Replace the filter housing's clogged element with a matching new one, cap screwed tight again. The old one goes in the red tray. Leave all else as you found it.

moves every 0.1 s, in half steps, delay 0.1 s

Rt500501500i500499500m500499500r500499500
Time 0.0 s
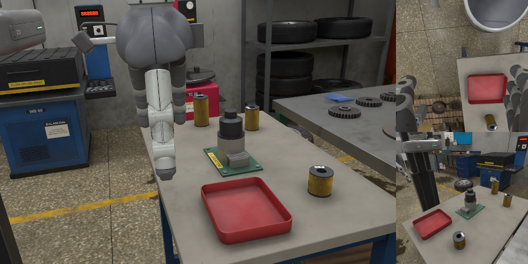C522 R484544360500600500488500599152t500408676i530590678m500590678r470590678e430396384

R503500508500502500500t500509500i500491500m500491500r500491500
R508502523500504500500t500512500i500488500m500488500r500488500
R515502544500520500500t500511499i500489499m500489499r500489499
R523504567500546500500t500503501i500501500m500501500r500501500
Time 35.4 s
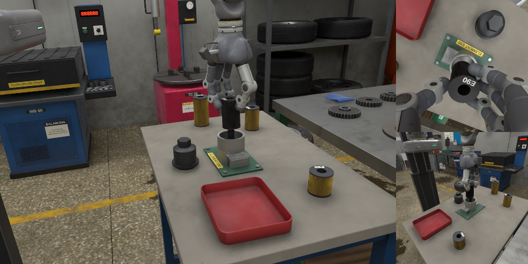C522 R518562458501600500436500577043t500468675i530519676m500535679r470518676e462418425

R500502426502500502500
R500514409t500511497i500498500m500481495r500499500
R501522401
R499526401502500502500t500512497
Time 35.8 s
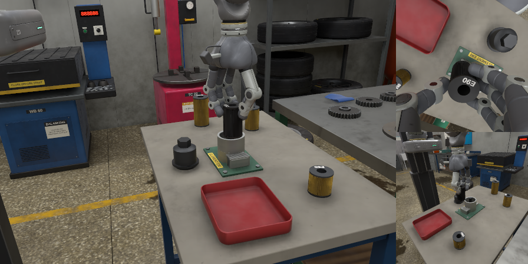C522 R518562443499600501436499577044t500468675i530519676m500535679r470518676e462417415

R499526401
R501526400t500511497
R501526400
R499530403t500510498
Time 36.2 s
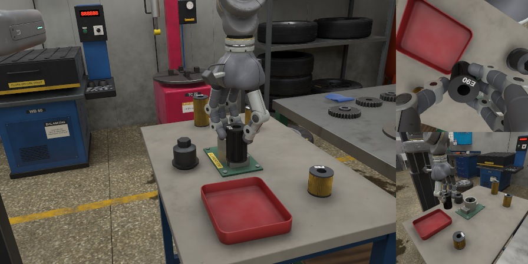C522 R518569418498600502436497577043t500468675i530518676m500535679r470517676e462421402

R500534405502500500500i500499500
R501538420
R499540439t500510498m500483496r500501501
R500546468m500485497
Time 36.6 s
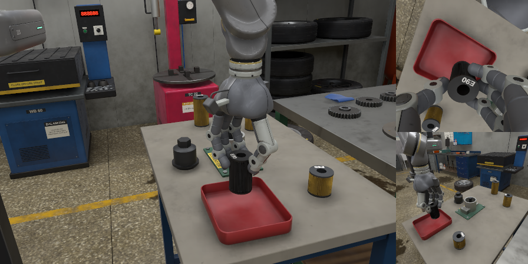C522 R518577399498600503436496577044t500467676i530518676m500534679r470517676e462427389

R499550490t500509498i500501500m500486497
R500542500t500508498r500501500
R500528500t500507498m500486497r500502500
R500512500t500506498m500487497
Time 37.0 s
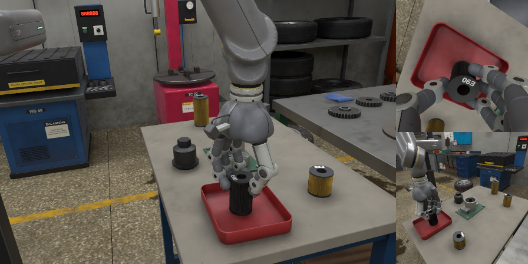C522 R518587396497600503436496577044t500467676i530519676m500535679r470517676e465435386

R500504500
Rt500507498m500483496r500501500
Rt500510498i500499500m500482496r500499500
Rt500508498m500486497
Rt500503499m500496499
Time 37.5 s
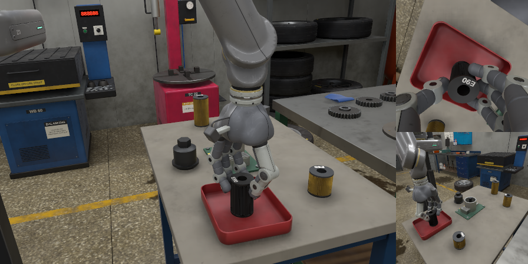C522 R518588396498600503436497577043t500467675i530518676m500534679r470518676e466436386

R500502500t500499500i500501500m500501500r500501500
Rt500498500i500503500m500502500r500503500
R498500502t500496500i500505500m500503500r500505500
R498500502t500495500i500506500m500504500r500506500
R500498502t500487500i500521501m500511499r500520501
R500484500496500498500t500481501i500527502m500517499r500527502
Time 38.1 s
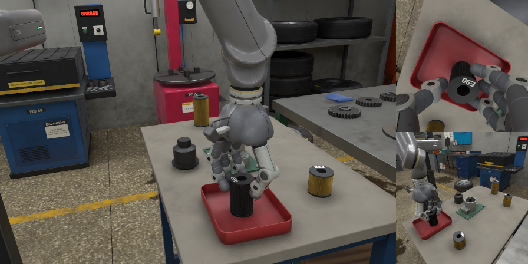C522 R518588396498600503436497577052t500463675i530523676m500539679r470523676e466436386

R500466502494500495500t500475501i500530502m500522499r500530502
R501450510t500479500i500525500m500517499r500526500
R504446521498500500500t500488500i500516500m500509500r500516500
R509456549t500495499
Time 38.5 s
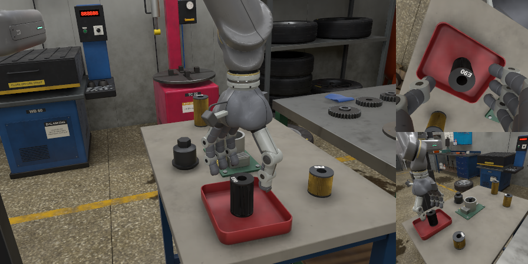C522 R518581397500600500436500577094t500442677i530553679m500559678r470553679e464430389

R515468580m500501500
R519482601e515490566
R520492607
R520498607
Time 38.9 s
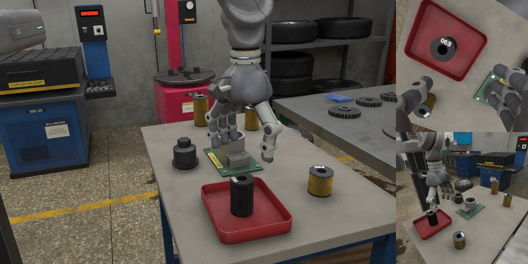C522 R522573416500600500436500577101t500437676i530561678m500562678r470561678e464425399

R521500605
R520500607
R520500607
R520500607
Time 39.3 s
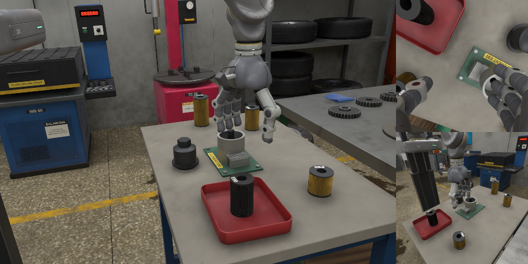C522 R527573440500600500436500577102t500437676i530561678m500562678r470561678e468427414

R520500607
R520500607
R518500607
R520500607
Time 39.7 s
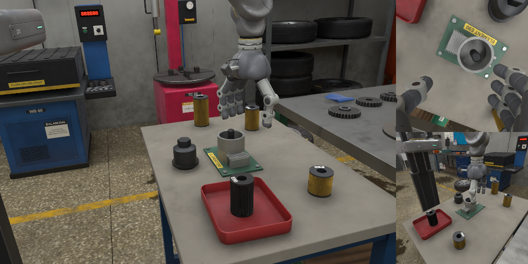C522 R531573464499600499436500577102t500437676i530561678m500562678r470561678e471433428

R520500607
R521500605
R520500607
R520502607
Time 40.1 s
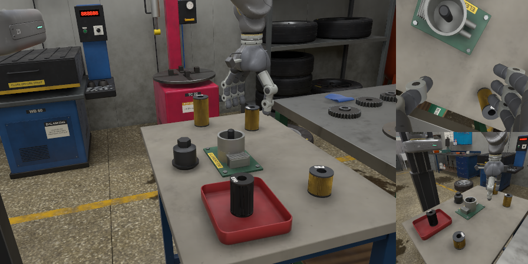C522 R536573488499600499436500577102t500437676i530561678m500562678r470561678e472441443

R521502605
R519506599
R518510589
R513514564
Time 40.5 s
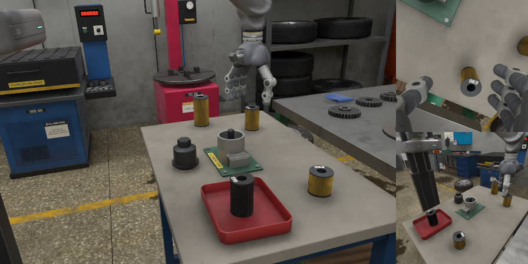C522 R539574508499600499436500577102t500437676i530561678m500562678r470561678e471456458

R508516537
R504510515
hold
R502498500
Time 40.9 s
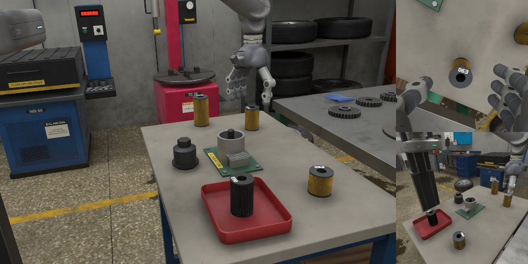C522 R541577518500600499436500577102t500437676i530561678m500562678r470561678e469468465

hold
R500502500t500506500i500496500m500497500r500497500
R502514498t500513500i500489500m500489500r500489500
R502530496502500498500i500489500m500489500r500489500
R502542496i500488500m500489500r500489500
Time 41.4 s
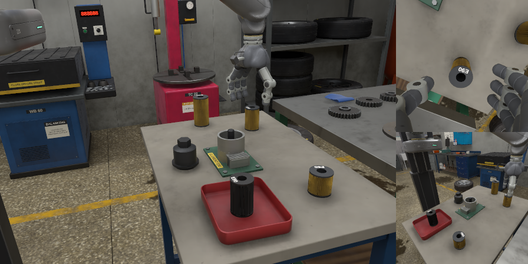C522 R542577518500600500436500577098t500439676i530560678m500561678r470560678e469469465

R502544498i500488500m500488500r500488500
R502536500t500505500i500488500m500488500r500488500
R500524500t500511500i500488500m500488500r500488500
Rt500512500i500488500m500488500r500488500
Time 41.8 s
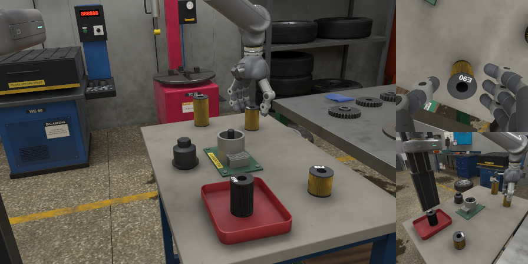C522 R542587518500600500436500577071t500449676i530543678m500544678r470543678e469476465

R500502500t500512500i500487500m500488500r500487500
Rt500512500i500494500m500489500r500494500
Rt500512500i500494500m500494500r500494500
Rt500504499i500497499m500497499r500497499
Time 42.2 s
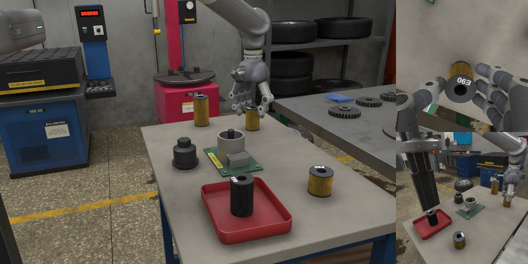C522 R542589518500600501436500577047t500462676i530530678m500532679r470530678e469477465

R500498500t500515495i500491497m500489496r500491497
R500486500t500525490i500487495m500481494r500486495
R500472498t500528490i500486496m500479494r500486496
R494460483t500527491i500488497m500474493r500488497
